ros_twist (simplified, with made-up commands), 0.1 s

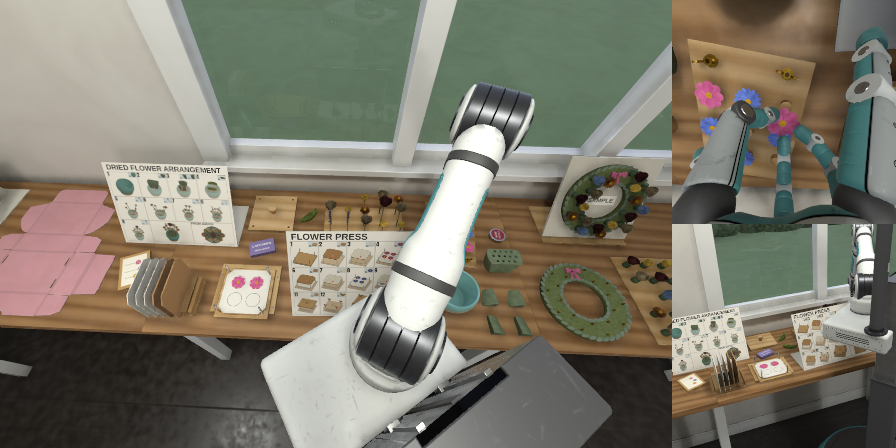R 313 -459 78, -10 3 -99, 99 4 -10, 28, tips 0 -22 147, 105 -34 136, 13 17 147, -14 19 147, -106 -34 135. Base. Camera 3 146 943, 49 -30 -82, -52 -86 0

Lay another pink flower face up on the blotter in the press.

twist: {linear: {x: 0.052, y: -0.029, z: 0.261}, angular: {x: -0.11, y: 0.65, z: 0.31}}
gripper: {position: 0.014}
thumb: {thumb_x: 0.000, thumb_y: 0.000, thumb_z: 0.000}
index: {index_x: -0.025, index_y: 0.013, index_z: 0.020}
middle: {middle_x: 0.000, middle_y: 0.000, middle_z: 0.000}
ring: {ring_x: 0.000, ring_y: 0.000, ring_z: 0.000}
little: {little_x: 0.015, little_y: 0.005, little_z: 0.003}
cmd_vel: {linear: {x: 0.000, y: 0.000}, angular: {z: 0.00}}
